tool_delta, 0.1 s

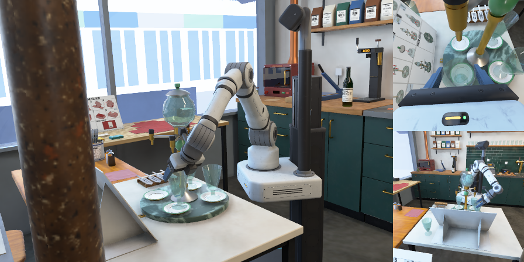R -89 391 1176, -41 70 58, 82 0 57, 75. Base. Camera 557, -1 20 98, 100 5 0

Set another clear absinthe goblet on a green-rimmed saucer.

R498506502500500500490 B500500500
